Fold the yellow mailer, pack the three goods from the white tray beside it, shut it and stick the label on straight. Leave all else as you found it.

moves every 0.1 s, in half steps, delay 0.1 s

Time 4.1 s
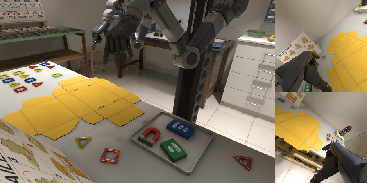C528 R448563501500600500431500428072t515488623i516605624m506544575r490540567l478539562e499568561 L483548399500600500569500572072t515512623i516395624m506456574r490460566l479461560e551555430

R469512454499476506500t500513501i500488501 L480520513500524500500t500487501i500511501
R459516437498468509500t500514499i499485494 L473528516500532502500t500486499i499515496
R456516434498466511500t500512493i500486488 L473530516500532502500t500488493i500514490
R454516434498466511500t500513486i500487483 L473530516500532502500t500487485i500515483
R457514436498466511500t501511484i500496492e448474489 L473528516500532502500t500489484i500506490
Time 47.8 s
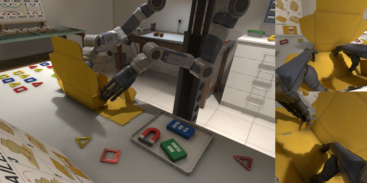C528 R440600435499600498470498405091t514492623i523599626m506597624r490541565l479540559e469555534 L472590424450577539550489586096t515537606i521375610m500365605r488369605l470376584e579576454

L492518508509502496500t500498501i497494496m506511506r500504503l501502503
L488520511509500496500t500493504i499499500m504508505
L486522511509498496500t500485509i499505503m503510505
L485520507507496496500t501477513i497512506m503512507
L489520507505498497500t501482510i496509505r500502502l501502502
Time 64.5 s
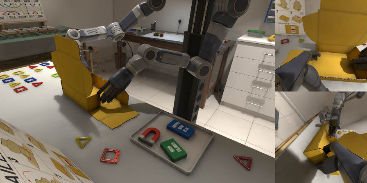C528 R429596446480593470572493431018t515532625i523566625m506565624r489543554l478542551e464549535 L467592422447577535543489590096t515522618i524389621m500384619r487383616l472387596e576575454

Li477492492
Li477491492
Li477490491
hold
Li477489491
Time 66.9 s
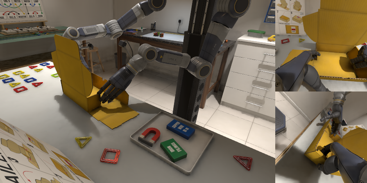C528 R430596447481597486571504429016t510533624i523564624m506563623r489543552l477542551e461545532 L468592422447578535543489590096t515522618i525386619m500382619r487383616l472387596e576575454

R498536509514504499500t509538482i498488496m499490496r500501504 L494520499
R498532509514504499500 Li476481483m516533503
R497530507
R499530506507502494500
Li476480483
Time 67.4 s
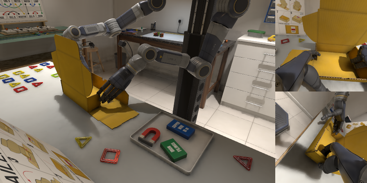C528 R429596448476597494569512428010t509537624i522561624m505561622r490543552l477542551e459543532 L467592422447578534543489590096t515522618i525387619m500382619r487383616l472387596e576575454

Li476479482
hold
hold
R497524507502500491500 L498520500
R497516507497498488500t510536482m500490496 Li476479481
R497512507497498486500 L500520502i476479481
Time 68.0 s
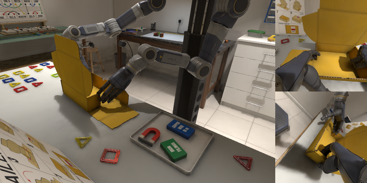C528 R429596448477597493569511429010t509537624i522561624m505561623r490543552l477542551e460543532 L467592422447578535543489590096t515522618i525386619m500382618r487383616l472387596e576575454

R497506505496500484500i499489496 L500520502512502497500i476478481
Rt510537481 L500518502
R499508504500502492500i499491496
R499508504m500492496
hold
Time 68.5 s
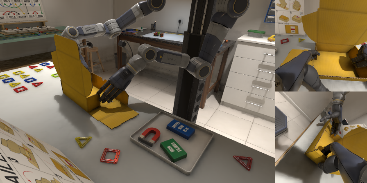C528 R429596448481598489571505430009t510536624i522560623m506559623r490543554l478542551e460544532 L467592423448578535543489589096t515522618i525384618m500380618r487383616l472387596e576575454

hold
R498512502503504493500t509531486i500495499m500495498 Li475481482
R498516502505504495500t508527489i500497499m500497499
R499522504t507523491i501499500m500499499
R498528502t507521492i500500499m500500499 Li475482483
R499534504505502493500t507519494
R499538504t507518494i500501500m500501500 Li475483483
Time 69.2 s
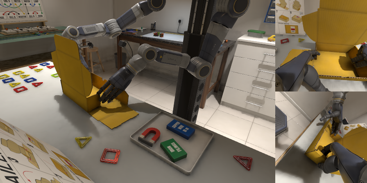C528 R429596448480597489570507429010t510536624i523561623m506560622r490543553l478542551e460544532 L468592423448578535544489589096t515523617i525383618m500380617r487383616l472387596e576575454

R499544504506502492500t506517495m500501501 Li475484484
R499548504 Li475485484
R499548506506502492500t506517495m500501501
R497548507t506516494
Rt506516495i500501501 Li476484485m515536505
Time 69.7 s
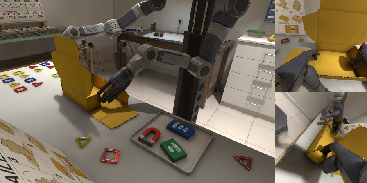C528 R429596447478597490570508429012t510535625i523562623m506562623r490543552l478542551e460544532 L468592423448578535543489589096t515523617i525383618m500380617r487383616l472387596e576575454

Li476484485
Li476485485
R493506497500500500500 L493504497500500500500
Li476485486m515536504
Rt505514496 Li476484486
Rt502513495i500499499
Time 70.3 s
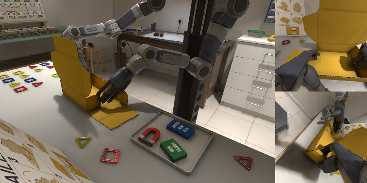C528 R428596447476596489570509429012t513536624i523563624m506562624r490543554l478542551e460544532 L467592422448579532543491590096t515522617i524384618m500382618r487383616l472387596e576575454

Rt501513496i500496499m500498499 Li490500498m506504500l499500500
R503510503t500513496 Li503513510m500479500
Li509517513m496476499
Li508516512m495478498l500498498
Li504511507m497486497l500497497
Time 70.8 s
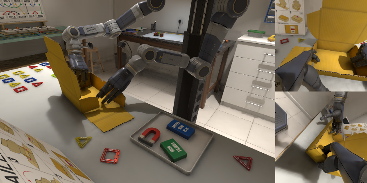C528 R428596447477597489570509429011t513537624i523564625m506562623r490543554l478542551e460544532 L467592422448578535543489589096t515522618i518373611m508401624r487383616l472389597e576575454

Lm497489497
R503520505503500493500t500513496 L502504502504500499500l499496496
R507540513507502486500 L503510503508500500500
R508552517509502484500t503515495i500498499 L503512503510500500500l499496496
R506554517 Li499500500l499496496
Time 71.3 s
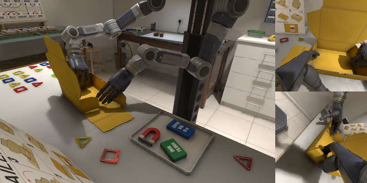C528 R429596446480597490570507429011t512536625i523562624m506561623r489543553l478542551e460544531 L467593423448577537543486589096t515522618i522384618m504384619r487383616l472388597e576575454

Ll499498498
Ll499498497
R504554518506502490500 Ll499498497
Ll499498497
Ll499497496
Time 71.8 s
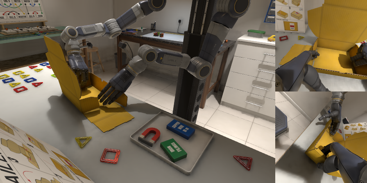C528 R429596446481598491570507429012t512535625i523562624m506561623r489543552l477542551e460543529 L468594423448576539543484589096t515522618i521384618m504384619r487383616l472388597e576575453

R502552518t506525491i499496499m499497499r501500504l501500501 Ll499496496
R502552516506502492500t507536483i499490497m499491497 Ll499496495
R500550516t508540480i498488496m499489496 Ll499495494
R500550516506502492500t508540479i499487495m500490495 Ll498495494
R500548516 Ll498494493
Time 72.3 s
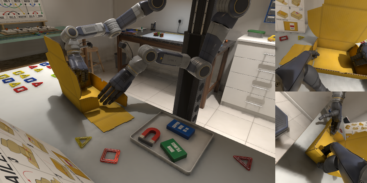C528 R429596447480598493570509429009t512536625i523560624m506559623r490543552l478541551e459543529 L468594423448576539543484589096t515522618i521384618m504384619r487383616l472385595e576575453

R500546516505502493500l500500499 Ll498495494
R499544515505502495500i498488496 Ll499496494
R499542515507502494500 Ll499497495
R499540515 Ll499497496
R499538513506502492500 Ll499498496
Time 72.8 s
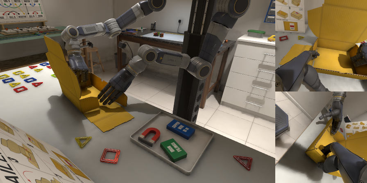C528 R429596447479598494569511428008t512537624i523561624m506559622r490543552l477541551e459543530 L468594423448576539543484589096t515523617i521384618m504384619r487383616l471382591e576575453

Ll499498497
Ll499499497
Ll499499497
Ll499499497
Ll499499497
R499536513507502494500 Ll499499497
R498534511509502496500
R500530510510502498500 Ll500498497
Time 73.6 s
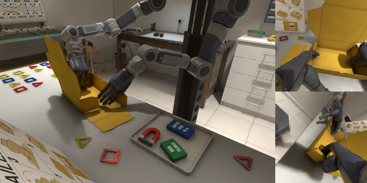C528 R429596447478597496569512428008t512537624i523561624m506559622r490543552l477541551e459543529 L468594423448576539543484589096t515522617i521384618m504384619r487383616l471383592e576575453

R500528510508502498500 Ll500498497
R500524510510502500500 Ll500498497
R502522508513502501500 Ll499498497
R503520505511502502500e496492493 Ll499498496
R503518505511504502500
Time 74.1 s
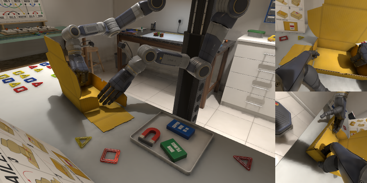C528 R428596447473596502567520428004t512539624i523559623m506558622r490543552l477541551e459542529 L468594423449577539543484589096t515522618i521384618m504384619r487383616l471383593e576575453

R503516505511504502500 Ll499497496
R503514505 Ll499497496
Ll499498496
Ll499498496
hold
R504516507t507531485i499491497m499493498r499500502 Ll499498496
R504520507501498496500t506528487i499493498m499494499 Ll499498497
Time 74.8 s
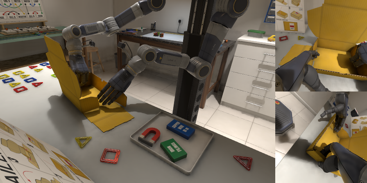C528 R428596447471596506565524428004t512540624i523559623m506559621r490543554l477541551e458540528 L468594423449577539543484589096t515522618i521384618m504384619r487383616l471383592e576575454

R504524507t506526488i499494498m500496499 Ll499498497
R504526507501500494500t506525489i499496498m500497499 Ll499498497
R504530509499500494500t506524490 Ll499498496
R504534509t506523491i500497499m500498500 Ll500498496
R505538511501500494500m500499500
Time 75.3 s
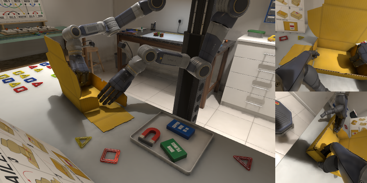C528 R428597447472596503566522428005t512538624i523559623m506557621r489543554l477541551e458541529 L468594423449576539543484589096t515522618i521384618m504384619r487383616l471383593e576575454

R505542511t505522491i500498500
R505544511502502491500
hold
R503544514
Rt505523492 Ll499498496
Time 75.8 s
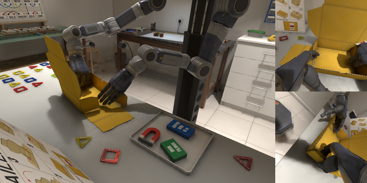C528 R429597447472596503566521428006t512537624i523558623m506557621r489543553l477541550e458541528 L468594423448576539543484589096t515522618i521384618m504384619r487383616l471383592e576575453

R503542514 Ll498498497
R503544514500500492500m500500501 Ll498498497
R505546513498500490500 Ll499498497
R505546515497502488500t502513496i500499500r500500502 Ll499498496
R505548515499502488500t500502499i500501500m500500499r500500501
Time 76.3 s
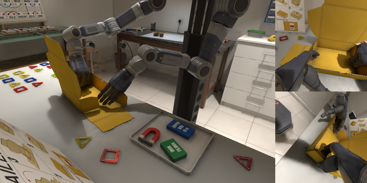C528 R429597447473596501567520429007t513536625i523558623m506557622r489543552l477541550e459541529 L468594423449576539543484589096t515522618i521384618m504384619r487383616l471383593e576575453

R503546514499500488500t500500499i500502500m500501499r500500501
Rt500500499i500504500m500503499r501500501
R498538517498502490500i500501500m500501500
R496536517496502491500i500498500m500498500 Ll500498496
Ri500498501 Ll500498496
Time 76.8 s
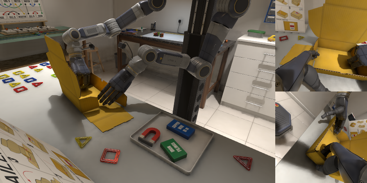C528 R430599446476597499569516429017t512527625i523559623m506559621r489542548l477541550e459543528 L468594422449576539543484589096t515522618i521384618m504384619r487383616l470383592e576575453

R494532520498504492500t501508498i500498500m500499500r501500505 Ll500498496
Rt501509498i500499500r501500506 Ll499498497
R496532517t501510498i500500501 Ll499498497
Rt502512498r500501507 Ll499498497
Rt502514497i501503502 Ll499498497
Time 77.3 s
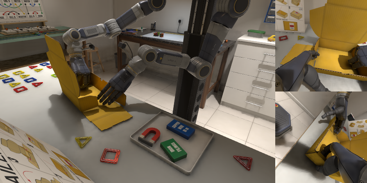C528 R430600447477597499569515429015t511525625i522553622m506557621r490542551l477541550e460543529 L468594423448576539544484589096t515522618i521384618m504384619r487383616l471383592e576575454

Rt503516497i502506503r499501505 Ll499498497
Rt503517497i502507503 Ll499498497
Rt503517496i502508503r500500503 L498492502l499498496
Rt503518496i502508504r500500502 L498466500l499498496
R500528508t503518496i501509504 L497440505
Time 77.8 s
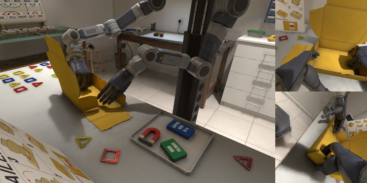C528 R430600447479598498568513428013t512528625i522553621m506557621r489544557l477541551e460543529 L468592423448576539544484589096t515522618i521384618m504384619r487383616l471383592e576575454

Rt503519495r500499500 L494424518l499500500
Rt503519495i502510504 L491426533498504498500l500502502
Rt504520495i502511505r500498498 L488446540489510496500l501503502
Rt504521495 L486470546480514494500l501502502
Rt504522494i502512505r500498498 L483490551473520490500
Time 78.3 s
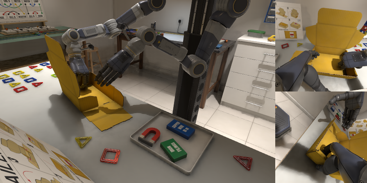C528 R430600448479598498568513428012t512528625i522554622m506557621r489544557l477541551e460543529 L466575430451579537547488587096t515522618i521384618m504384619r487383616l472386596e569572453

Ri502513505r500498497 L481500553469524489500
Rt504523493i502514505r500498497 L481508553466526487500
Rt504524493i502515505r500498496 L482510555466526487500
Rt505525492i503516505 L482512555467526489500
R499528506500500498500t505526492r500498495 L482512557467526489500
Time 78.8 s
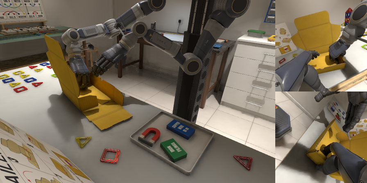C528 R430600448479598499568513428012t512528626i522554622m506557621r489543557l477541550e460543529 L462576445468593520566507575096t515522618i521384618m504384619r487383616l472387596e565570455

Ri503517506 L482510557467524489500
Rt505527491i503517506r500498495 L484512557466524487500
Ri503518506 L484512557466526487500
Rt505528490i503519506r500498495 L486510546473522490500
Rt504529489r500498494 L491504525487510497500
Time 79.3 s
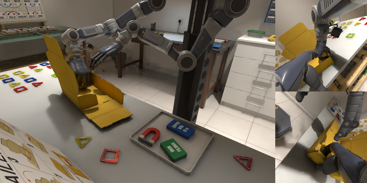C528 R430600448480598499569513429012t512528625i522554622m506557621r489543555l477541550e460543528 L458580459481598495583519552096t515522618i521384618m504384619r487383616l472387596e560567457

Rt504530489i503520506
L500502500500500500500
R501530506t505531489r500499495
Ri503521506l500500501
Lt502499501
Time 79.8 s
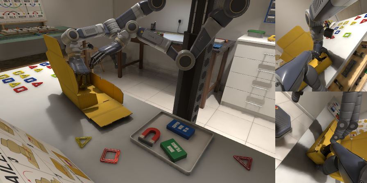C528 R430600448480598499569513429012t512528625i522554622m506557621r489543553l477541550e460543528 L457580461482598491585520549096t515522618i521384618m504384619r487383616l472387596e558567458

Rt504531488 Lt523484505i501493496m500495500r500499499
Ri503521506r500498496 Lt553454499i503485490m501483496r499492497l498498499
Ri503522506 Lt561423481i504481487m501473490r497482491l495498498
Lt535405460i504482485m501474487r496481489l490491490
Rt504531489 Lt494414456i503488489m500480486r496483488l491493493
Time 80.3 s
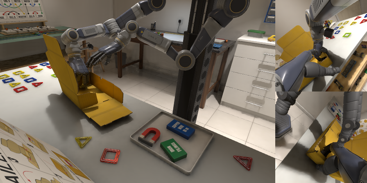C528 R429600448480598499569513429012t512529625i522555621m506557621r489543552l477542551e459543528 L457580461482598491585520549088t576467611i524367607m504362613r485370610l469386596e558567458

Ri503522507r499498497 Lt475446471i502493492r498489490l493494493
Lt482480490i501497497m500495496
Rt503531489 Lt490498504i501505505m500512510r500503502l499500499
Rr500498498 Lt492509512i502512512m500569524r502542522l501515510
Rt503531489i504523506 Lt485515517i502525520m501607492r506592507l508556512
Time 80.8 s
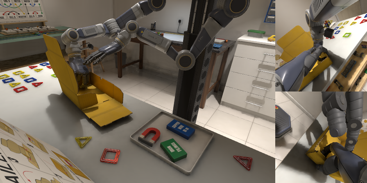C528 R430600448480598499569513429012t512528625i522554622m506557621r489542552l477542551e460543528 L457580461481598491585520549027t559400578i527361601m504355609r483360602l462382591e558567458

Lt478517514i501527518m501593449r507598461l515580483
Lt479514508m501547444r505562441l514562454
Ri504524506 Lt487507503r502517455l510527456
Rr500498499 Lt495504500m500501493l504502478
Lt500503502m500499494r500499494l501500494
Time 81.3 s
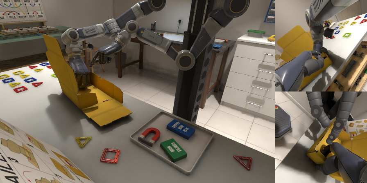C528 R429600448480598499569513429012t512529625i522555622m506557621r489542552l477542551e460543528 L457580461481598491585520549000t533419594i528390621m505461569r490463563l478464560e558567458

L494504501l500499496
Rt503530489 L479510507t500502501r500500498l500500498
Rt502530490 L471514509t500501499r500500499l500500498
L479518505t499500499l500499499
Ri504524506 L489518498l500499499
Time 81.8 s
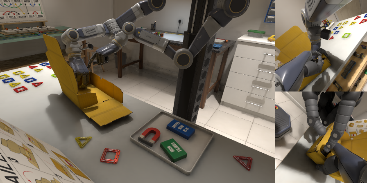C528 R429600448480598499569513429012t512529625i522555622m506557621r489542552l477542551e460543528 L453582462482598491585520549000t533422595i528390622m505460564r490463559l478463555e556565458

L495516497
Rr501498500 L497516497
hold
hold
L500500498
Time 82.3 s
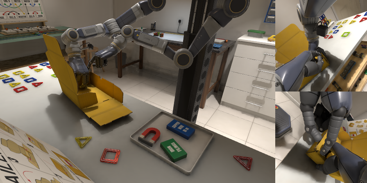C528 R429600448480598499569514429012t512529625i523555622m506557621r489542553l477542551e460543528 L452586462482598491585520549000t532422595i528390622m505460564r490462559l478463555e556565458

Rt502530489r500498500
hold
hold
L502500498
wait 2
L500500498
Rt501530488
hold
Rt501531488i503523506 L498504498
L498510498
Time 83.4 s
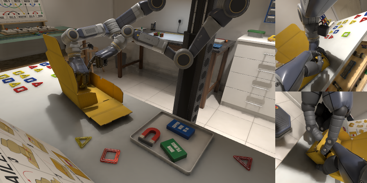C528 R429600448479598499569514429012t512529625i523556622m506557621r489542553l477542551e460543528 L452585462482598491585520549000t532422595i528390622m505460564r490462559l478463555e556565458

L497514497
L497516497
L497518497i501500500
L497520497
Ri504523506r500498500 L497524497i501501500
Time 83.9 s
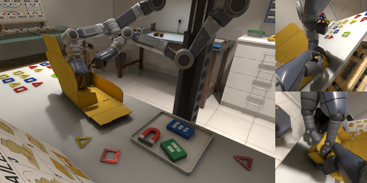C528 R429600448480598499569513429012t512530625i522556622m506557621r489542553l477542551e460543528 L451587461480598491584522549000t532422595i528389621m505460564r490462559l478463555e557565458

L497528497
L497532497i502503501
L497536495
Rr500498500 L495538495
Ri504522506 L495542495
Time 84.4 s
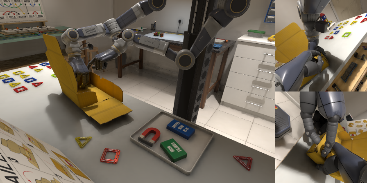C528 R429600448480598498569513428012t512530625i522556622m506557621r489542553l477542551e460543528 L451589461477597490584525549000t532422595i528386619m505460564r490462559l478463555e558566458

L497540495
Li503508503
Li503511504
L497536495i503513505
Ri505522506 L497534497i503513505
Rr501499500 L502514498i503514505
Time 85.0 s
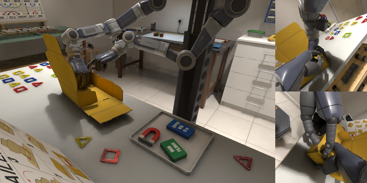C528 R429600448480598498568512428012t512530625i522556622m506557621r489542553l477542551e460543528 L450590461474596490583527549000t532422595i528384618m505460564r490462559l478463555e559567458

L506486499i503515505
L510472479511498487500i502515505
Ri504522506 L514470452521494495500
R505532503502502502500r500498500 L517478420531490501500i499499500
R505532503505502505500 L519488401536486504500i498493498
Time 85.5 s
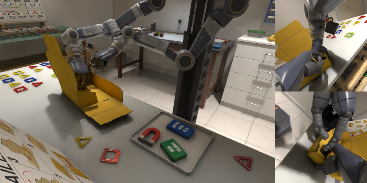C528 R429600448480598498569513428012t512530625i523556622m506557621r490543553l477542551e460543528 L453584456479598497582519553000t532422595i531399624m505460564r490462559l478463555e558566456

R505530503505502505500 L519492385538482506500i497491498
R505530505503500505500t500530488 L515492378539480508500i497485497
R505530503503500505500i503522506r500498500 L517496392539482508500i498492498
R505528505505502505500 L519494395539482508500i499495499
Ri503521506 L519496395539482508500
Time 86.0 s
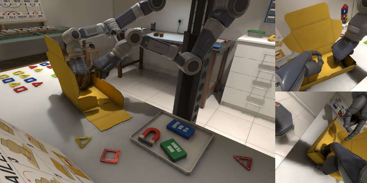C528 R429600448475597505567521428012t512530625i523556622m506557621r489542553l477542551e459542528 L458582429471591529573502568000t532422595i529394622m505460564r490462559l478463555e562568448

L518498398537484508500
Rt501530489 L513498431524490505500
L506498474
L502500498500498500500
Rt501529489
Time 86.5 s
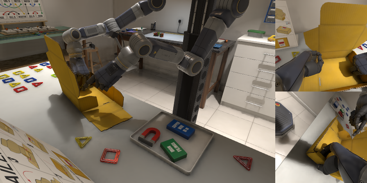C528 R429600448474596506566522428012t512530625i523556622m506557621r489542553l477542551e459542528 L461580409462580547565487574000t532422595i529390622m505460564r490462559l478463555e560566442

Ri503520506
Lt501505507i499498499m500500503
Rr500499500 Lt499532527i497492495m500495522r500501509l501501503
Lt493572531i495486490m499469546r498487541l500500524
Lt485598510i494484488m499426544r495445556l496472549
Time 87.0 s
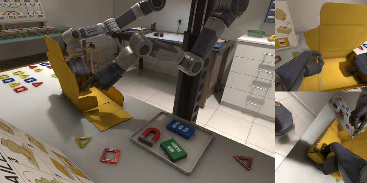C528 R429600448474597506566522428012t512530625i522556622m506557621r489542553l477542551e459542528 L461580409462580547565487575000t533429604i528387620m505460570r490463560l478463555e560566442

Lt485583490i495487490m499417522r495415538l490428538
Lt491551480i497493494m500439499r498419506l489415507
Ri504519506 Lt497521486r502454489l495439482
Lt498507494m500492496r502483491l500475481
Lt498502498r501495497l502492491
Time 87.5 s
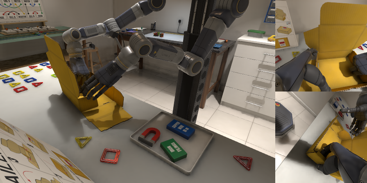C528 R429600448474597505566522428012t512530625i522556622m506557621r489542553l477542551e459542528 L461580409462580547565487575096t518534609i521370607m504373610r486374608l468383592e560566442

Ll501497496
hold
Rt500529490 L500504500t499496502i500504504m500504504r500504504l501504505
L502516500t499495504i500505504r500505504
Ri503519506 L504528501t500495504i500505504m500505504r500505504
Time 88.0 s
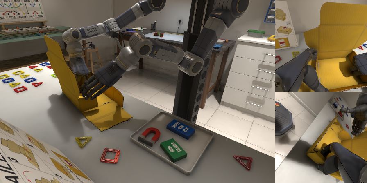C528 R429600448474597505566521428012t512530625i523556622m506557621r489542553l477542551e459542528 L461580409462580547565487575096t515536607i521371608m504371609r487370605l470376584e560566442

L504534501498500502500t500498501i500502501m500501500
L505534503t500492505i500505503m500502501
R505530503t501529489 L505532505498502500500t500499501i500499500m500499500
L506538509t500496502i498505503m500502501
L503544514502504498500t500491505i497510505m500505502
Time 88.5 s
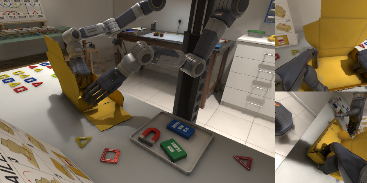C528 R429600448474597505566521428012t512530625i522556622m506557621r489542553l477542551e459542528 L462587409460580545565491575096t515527614i524374610m504375613r487375609l470379589e564568444

L502548516t500488506i495513507m500506502
Rr501498500 L500550518508504490500t500491505i494512507m500504502r500502502l501502502
L497542515508502490500t497494503i499502502m500501501r500506505l501505505
Rt501530489 L496522509t497508496i500492497m500495499r500499500l500500499
Lt497510494i500491495r500498498l500498498
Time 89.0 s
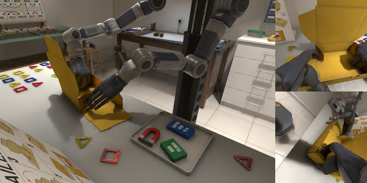C528 R429600448475597505566521428012t512530625i522556622m506557621r489542553l477542551e459542527 L463594413462580547567488574096t517524616i521383616m504380615r487377611l471381591e566570445

Ri504519506 Lt498509494i500492495
L498506500t499504497i500495497r500499499
R505528503t501528489i504521506m500501501
R505522503500504502500t501518491i504532504m500510502r501497504l501500501 L500508500i501500500m500501500r500502502l501502502
R505512503500510502500t501516492i504537504m500512503r501496509l502498503 L500512500t501495503i500505502m500502501r500506505l501505505
